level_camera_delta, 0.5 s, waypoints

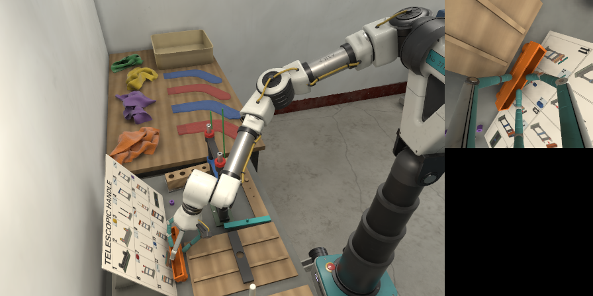R -163 904 549, -31 95 -9, -91 -32 -24, 36, tips 0 -25 199, 21 13 199, -21 12 199. Base. Camera 951, -1 65 76, 100 2 0

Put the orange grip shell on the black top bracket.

R500457503499500501515t500493501i507504500m494504501 B500500500
